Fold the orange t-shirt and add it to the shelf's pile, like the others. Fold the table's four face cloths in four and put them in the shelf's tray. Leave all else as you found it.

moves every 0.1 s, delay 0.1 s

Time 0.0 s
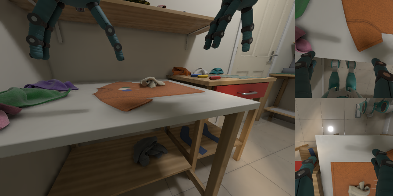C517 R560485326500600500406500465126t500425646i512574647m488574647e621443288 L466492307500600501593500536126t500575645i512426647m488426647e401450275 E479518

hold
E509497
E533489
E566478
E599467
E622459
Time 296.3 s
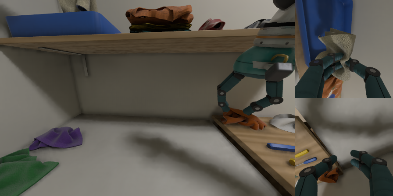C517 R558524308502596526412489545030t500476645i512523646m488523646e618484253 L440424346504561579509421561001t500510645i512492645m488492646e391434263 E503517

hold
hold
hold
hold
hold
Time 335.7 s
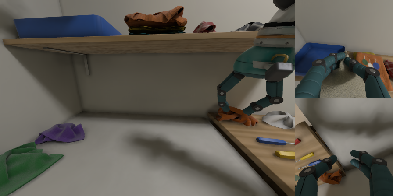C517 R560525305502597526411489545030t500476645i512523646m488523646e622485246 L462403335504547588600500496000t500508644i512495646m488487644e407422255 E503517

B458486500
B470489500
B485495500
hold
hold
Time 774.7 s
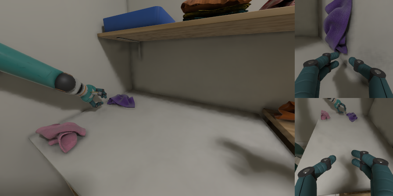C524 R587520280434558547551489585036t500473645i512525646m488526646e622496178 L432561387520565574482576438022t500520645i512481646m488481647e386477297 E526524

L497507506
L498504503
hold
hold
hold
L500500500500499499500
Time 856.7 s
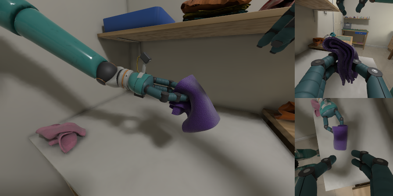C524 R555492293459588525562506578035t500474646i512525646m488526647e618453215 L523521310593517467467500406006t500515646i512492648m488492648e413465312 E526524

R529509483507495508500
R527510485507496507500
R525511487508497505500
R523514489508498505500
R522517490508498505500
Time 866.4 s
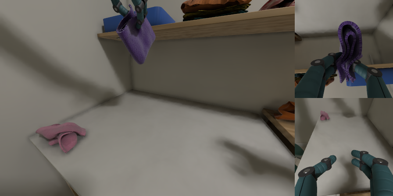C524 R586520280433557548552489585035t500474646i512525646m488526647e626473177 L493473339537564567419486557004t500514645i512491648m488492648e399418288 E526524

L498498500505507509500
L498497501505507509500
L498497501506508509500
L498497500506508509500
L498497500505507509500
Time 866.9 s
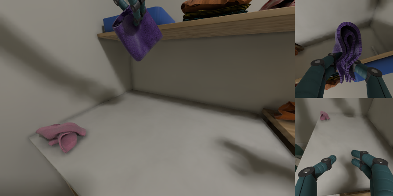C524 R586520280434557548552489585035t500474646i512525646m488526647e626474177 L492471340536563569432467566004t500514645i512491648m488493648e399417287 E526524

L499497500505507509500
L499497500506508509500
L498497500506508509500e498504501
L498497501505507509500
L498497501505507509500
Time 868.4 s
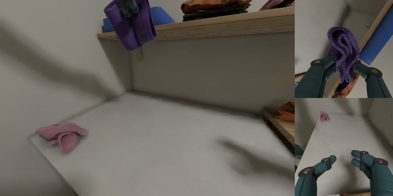C524 R586520280434557548552489585035t500474646i512525646m488526647e626474177 L489465340535558573490424565004t500514645i512491648m488493647e395419286 E526524

L498494501506508509500
L499494500505507509500
L499494500505507509500
L499494501506508509500
L498493501506507509500
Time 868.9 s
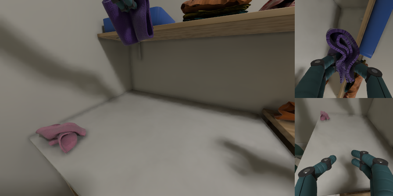C524 R587520280434557548552489585035t500474646i512525646m488526647e626474177 L488462340536556574513418556004t500514645i512491648m488493647e394419285 E526524

L498492501505506507500
L499491501503504504500
L500489502
L501487504501500500500
L502485506
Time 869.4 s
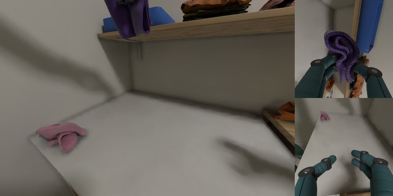C524 R586520280434557548552489585035t500474646i512525646m488526647e626474177 L488457341536555575524416549004t500514645i512491648m488493647e393419284 E526524

L502483507501500500500e502500502
L502481508501500499500
L502480510501500499500
L504478511
L505476511502500500500
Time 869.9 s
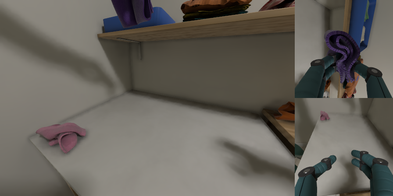C524 R586520280434557548552489585035t500474646i512525646m488526647e626474177 L489447346537553576523415548004t500514645i512491648m488493647e395418284 E526524

L505476512
L504475513501500499500
L505473513501500499500
L505472513502500500500e511490499
L505472513502500500500e513489499
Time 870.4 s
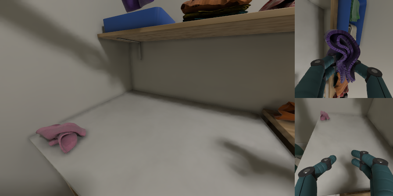C524 R586520280434557548552489585035t500474646i512525646m488526647e626474177 L492433353537551577522414547004t500514645i512491648m488493647e400414285 E526524

L505474513e511492500
L505476512501500499500e510494501
L503482510e509495501
L502486507501500500500
L501493503
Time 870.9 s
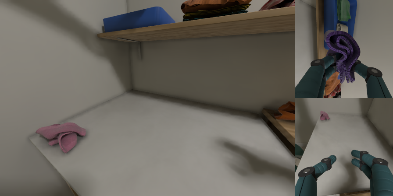C524 R586520280434557548552489585035t500474646i512525646m488526647e626473177 L494420359537550578521413545004t500514645i512492648m488493647e406410285 E526524

L501498501
hold
hold
hold
hold
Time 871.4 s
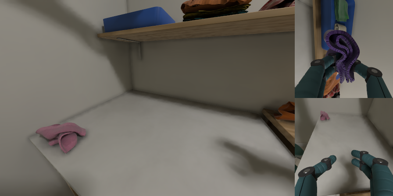C524 R586520280434557548552489585035t500474646i512525646m488526647e626474177 L494419360537550578521413545004t500514645i512492648m488493647e406410285 E526524

hold
hold
hold
hold
hold
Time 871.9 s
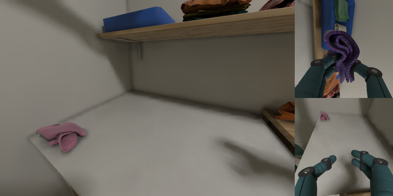C524 R586520280434557548552489585035t500474646i512525646m488526647e626474177 L494419360537550578521413545004t500514645i512492648m488493647e406410285 E526524

hold
hold
hold
hold
hold
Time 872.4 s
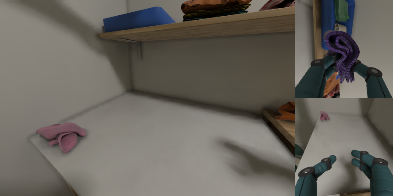C524 R586520280434557548552489585035t500474646i512525646m488526647e626474177 L494419360537550578521413545004t500514645i512492648m488493647e406410285 E526524

hold
hold
hold
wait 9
B506502500
B518506500
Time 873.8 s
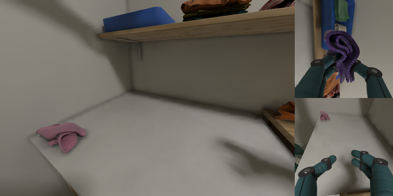C524 R586520280434557548552489585035t500474646i512525646m488526647e626474178 L494418360537549579521413545004t500514645i512492648m488493647e406410286 E526524

B532511500
B544515501
B550516501
B548515500
B539513500
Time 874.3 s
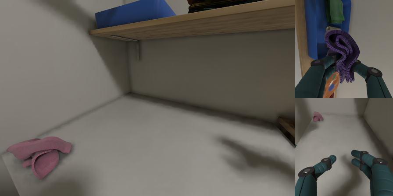C524 R587523284434557548552489585035t500474646i512525646m488526647e626476180 L495422365538550578522413545004t500514645i512492648m488493647e407412289 E526524

B525509500
B510504500
hold
hold
hold
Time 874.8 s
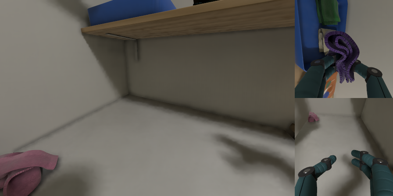C524 R586522279434557548552489585035t500474646i512525646m488526647e626476177 L494421359538549578521413545004t500514645i512492648m488493647e406412285 E526524

hold
hold
hold
hold
hold
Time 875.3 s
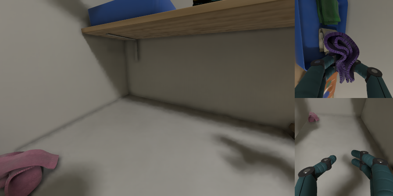C524 R586522280434557548552489585035t500474646i512525646m488526647e626476178 L494421360537550578521413545004t500514645i512492648m488493647e406412286 E526524

hold
hold
hold
hold
hold
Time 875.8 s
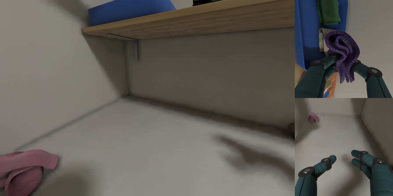C524 R586523280434557548552489585035t500474646i512525646m488526647e626476178 L494421361537550578521413545004t500514645i512492648m488493647e406412286 E526524

hold
hold
hold
L501500504
L503500510
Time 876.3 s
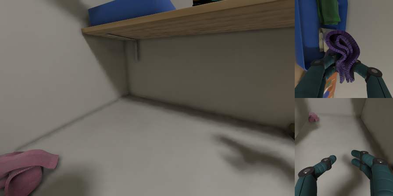C524 R586522280434557548552489585035t500474646i512525646m488526647e626476178 L494421361537550578521413545004t500514645i512492648m488493647e406412286 E526524

L505500515
L506501518
L507502520
L507503522501500500500
L507503521
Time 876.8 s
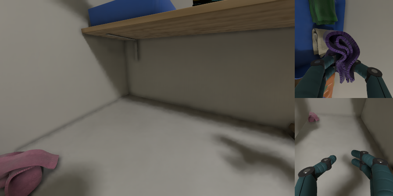C524 R586523280434557548552489585035t500474646i512525646m488526647e626476178 L498422371537550578521413545004t500514645i512492648m488493647e413413290 E526524

L506504521
L507504519e513501506
L506505519e512501505
L506505518501501500500
L505507517
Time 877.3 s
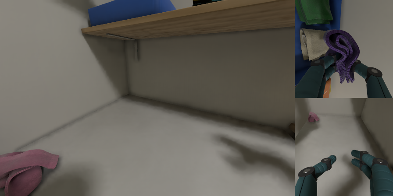C524 R586523280434557548552489585035t500474646i512525646m488526647e626476178 L501425382538549578522413544004t500514645i512492648m488493647e420414294 E526524

L505504516
L505506515
L505507514501500500500
L504508514
L504510513500500500500
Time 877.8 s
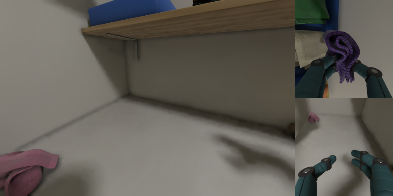C524 R586522280434557548552489585035t500474646i512525646m488526647e626476178 L504428391538549579521413544004t500514645i512492648m488493647e426417298 E526524

L504513513
L504516512
L504518511
L503518510500500501500e506505504
L503517508499500501500e506504503
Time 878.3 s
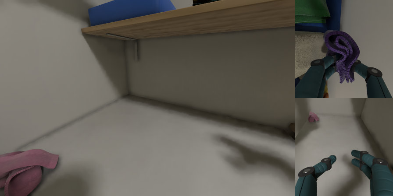C524 R586522280434557548552489585035t500474646i512525646m488526647e626476178 L506437397538549578522413544004t500514645i512492648m488493647e429421302 E526524

L503514506
L501512505
L500504502
hold
hold
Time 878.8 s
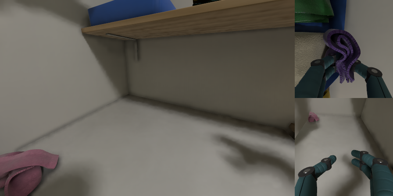C524 R586522280434557548552489585035t500474646i512525646m488526647e626476178 L507442399538550578522413545004t500514645i512492648m488493647e431423303 E526524

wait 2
L500501500
L500502499499500500500
L500503499
L499504498498500501500
L499505497498500502500
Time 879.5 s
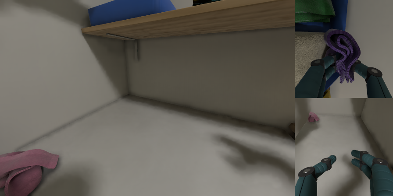C524 R586522280434557548552489585035t500474646i512525646m488526647e626476178 L507443399538551577522414546004t500514645i512492648m488493647e430423303 E526524

L500504497498500501500
L500505497498500501500
L500505497498500501500
L500505498498500501500
L500505497498500501500
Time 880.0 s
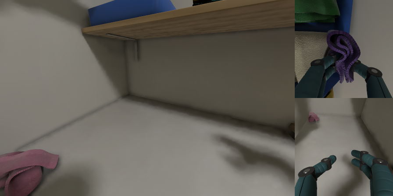C524 R586522280434557548552489585035t500474646i512525646m488526647e626476178 L506445397536555575524416549004t500514645i512492648m488493647e430423303 E526524

L500505497498501501500
L499504497498501501500
L499504497498500501500
L500504497498500501500
L500504497498500502500
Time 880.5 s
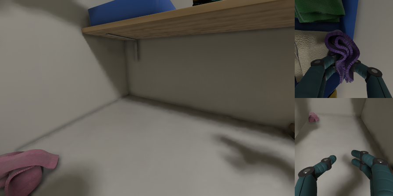C524 R586522280434557548552489585035t500474646i512525646m488526647e626476178 L506448395536558573525419553004t500514645i512492648m488493647e430423303 E526524

L500505497498500502500
L500504496498500501500
L500504496498500501500
L500504497498500501500
L500504497498500501500
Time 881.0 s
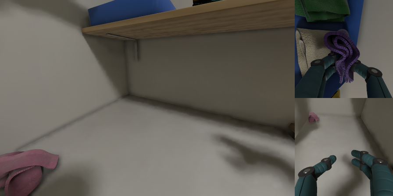C524 R586522280434557548552489585035t500474646i512525646m488526647e626476178 L506450393534562571527421556004t500513645i512491648m488493647e430423303 E526524

L500504496497500501500
L500504496497500501500
L500504496498501501500
L500504496498501502500
L499504496498500502500
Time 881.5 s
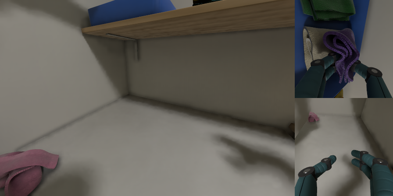C524 R586522280434557548552489585035t500474646i512525646m488526647e626476178 L506453391533565568529424559004t500513645i512491648m488493648e430424303 E526524

L500504496498500501500
L500503496497500501500
L500503496
L500504496498500501500e501497498
L500503496498500501500
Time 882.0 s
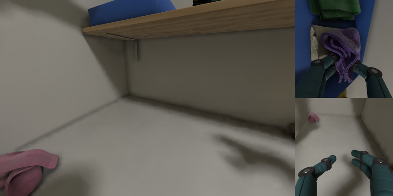C524 R586522280434557548552489585035t500474646i512525646m488526647e626476178 L506455389532569565530427562004t500513645i512491648m488493648e430423303 E526524

L501502496498500501500
L500505496497500501500
L500504496497500501500
L500503496498500501500
L500502496498500501500
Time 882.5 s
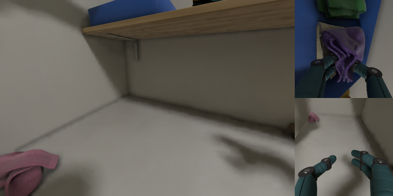C524 R586523280434557548552489585035t500474646i512525646m488526647e626476178 L506457387530572562531431565004t500513645i512491648m488492648e431423303 E526524

L500502497
hold
hold
hold
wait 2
L500498500t500490496i500511495m500510495
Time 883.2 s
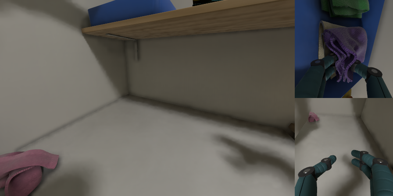C524 R586523280434557548552489585035t500474646i512525646m488526647e626476178 L506458386530573561531432566004t500513645i512491648m488492648e431423303 E526524

L500497500t500497498i500502497m500501497
Lt500507500i500491499m500490499
Lt500512501i500486499m500485499
Lt500513501i500486499m500485499
Lt500510501m500489500
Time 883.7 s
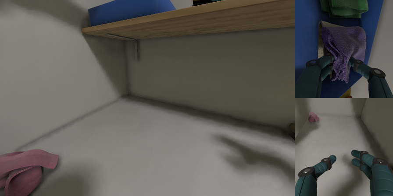C524 R586523280434557548552489585035t500474646i512525646m488526647e626476178 L506457386530573561531432566025t500523645i512480647m488480646e431423303 E526524

Lt500503500i500496500m500495500
Lm500499500
Lt500498500
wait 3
L499500499500500501500
L498499497499500501500
L498499495
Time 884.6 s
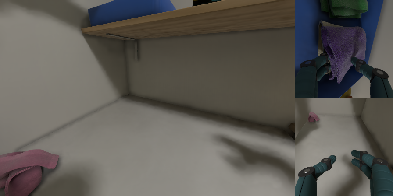C524 R586523280434557548552489585035t500474646i512525646m488526647e626476178 L506457385529574561532432566032t500525646i512476647m488476646e431423303 E526524

L497498495499500501500
L497498495498500501500
L498498495
L498498496499500501500
L498498496499500501500
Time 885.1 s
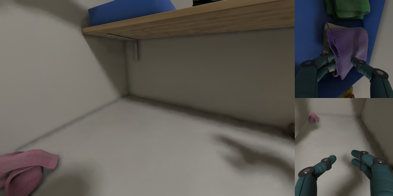C524 R586523280434557548552489585035t500474646i512525646m488526647e626476178 L504456383528576559533434568032t500525646i512476647m488476646e430422302 E526524

L498498495498500501500
L498497495
L498497496499500500500
L498497496499500501500
L498497496499500501500
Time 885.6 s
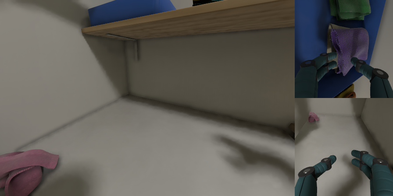C524 R586523280434557548552489585035t500474646i512525646m488526647e626476178 L503455380527577557534437570032t500525646i512476647m488476646e429421301 E526524

L498496496
L498496496499500500500
L498496497
L498496497
L499496497
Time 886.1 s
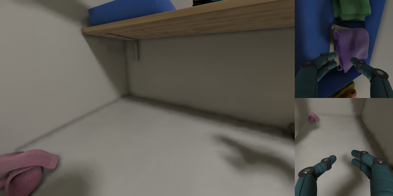C524 R586523280434557548552489585035t500474646i512525646m488526647e626476178 L502453378527578556534438570032t500525646i512476647m488476646e428420300 E526524

L499495497
L499495497
L499495498
L499495498499500501500e502496497
L499495498e502496497
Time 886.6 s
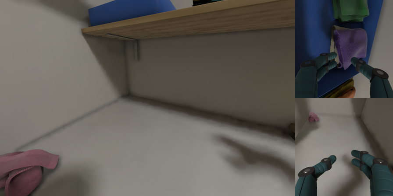C524 R586523280434557548552489585035t500474646i512525646m488526647e626476178 L501450377527578556534438571032t500525646i512476647m488476646e428418299 E526524

L499495498e501497498
L499497499
hold
L500500500
hold
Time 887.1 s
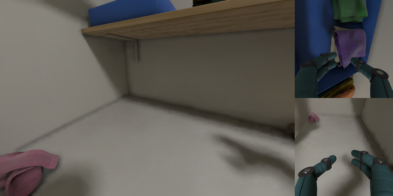C524 R586523280434557548552489585035t500474646i512525646m488526647e626476178 L501449376526579555535439571032t500525646i512476647m488476646e428418299 E526524

hold
hold
L500496499
L500491499500500499500
L499486498501500499500
L498482497501500499500
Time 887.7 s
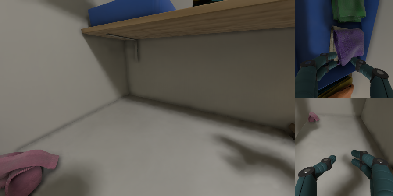C524 R586523280434557548552489585035t500474646i512525646m488526647e626476178 L501445375527578556534438571032t500525646i512476647m488476646e428417298 E526524

L498479497502500499500
L499479497
L500484498501501499500
L500490499
L499495499
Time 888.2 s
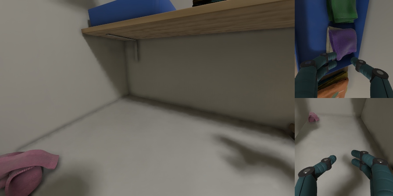C524 R586523280434557548552489585035t500474646i512525646m488526647e626476178 L500436374529577557534436569032t500525646i512476647m488476646e428415297 E526524

hold
hold
hold
B496499500
B485495500
B470490500
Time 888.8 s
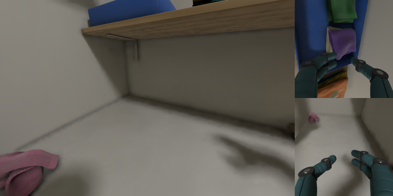C524 R586523280434557548552489585035t500474646i512525646m488526647e625476175 L500436374529577557534436569032t500525646i512476647m488476646e428415294 E526524

B457486499
B450484499
B450484500
B458486500
B470490500
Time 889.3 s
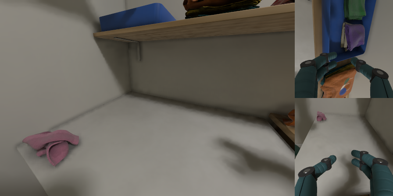C524 R586524273434557549552489585035t500474646i512525646m488526647e625478170 L500436367529576558534435569032t500525646i512476647m488476646e427416289 E526524

B486495500
hold
hold
hold
hold
